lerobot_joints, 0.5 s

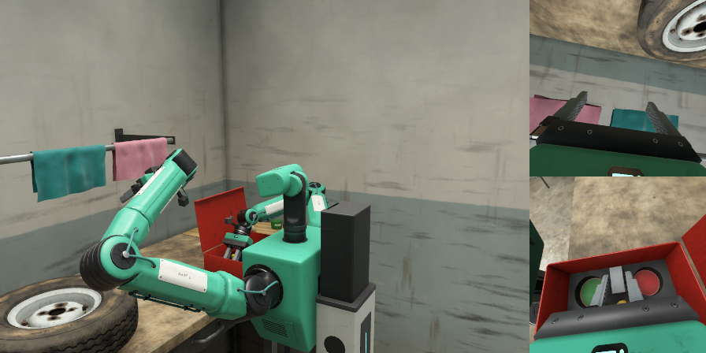R joints 121 59 -112 135 -58 44 -27, 399 -98 42, -1 67 -74, 100 1 0, 29. L joints 151 59 -91 122 -90 90 -117, 456 261 384, 87 0 -50, -1 100 -1, 110. Torso joints 450. Base. Camera -547 1106 656, 53 -83 -17, -84 -54 -2
{"right_j1.pos": 120.7, "right_j2.pos": 58.7, "right_j3.pos": -111.6, "right_j4.pos": 134.7, "right_j5.pos": -57.7, "right_j6.pos": 43.6, "right_j7.pos": -26.9, "right_grip.pos": 26, "left_j1.pos": 151.1, "left_j2.pos": 58.6, "left_j3.pos": -90.6, "left_j4.pos": 121.5, "left_j5.pos": -89.7, "left_j6.pos": 90.0, "left_j7.pos": -116.6, "left_grip.pos": 100, "t1.pos": 449.7, "forward.pos": 0.0, "left.pos": 0.0, "turn_left.pos": 0.0}

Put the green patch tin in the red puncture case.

{"right_j1.pos": 125.4, "right_j2.pos": 57.6, "right_j3.pos": -109.7, "right_j4.pos": 132.8, "right_j5.pos": -52.5, "right_j6.pos": 48.6, "right_j7.pos": -26.0, "right_grip.pos": 29, "left_j1.pos": 151.1, "left_j2.pos": 58.6, "left_j3.pos": -90.6, "left_j4.pos": 121.6, "left_j5.pos": -89.7, "left_j6.pos": 90.0, "left_j7.pos": -116.5, "left_grip.pos": 100, "t1.pos": 450.2, "forward.pos": 0.0, "left.pos": 0.0, "turn_left.pos": 0.0}
